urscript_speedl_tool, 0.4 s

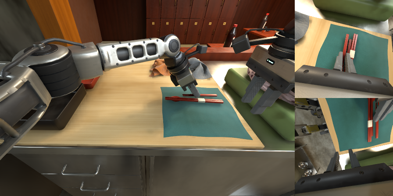R 256 204 223, 0 100 0, 3 0 100, 30. L 183 286 374, 60 80 -2, -3 0 -100, 10. Base. Head 0 40. Camera 314, 0 64 77, 100 0 0

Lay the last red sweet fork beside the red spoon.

speedl(in_tool([0.000, 0.000, 0.000, 0.00, 0.00, 0.00]), a=5) # right
rq_move(186) # right
speedl(in_tool([0.000, 0.000, 0.000, -0.01, 0.00, 0.01]), a=5) # left
rq_move(198) # left
set_base([0.000, 0.000, 0.000])
set_head([0.00, 0.00])
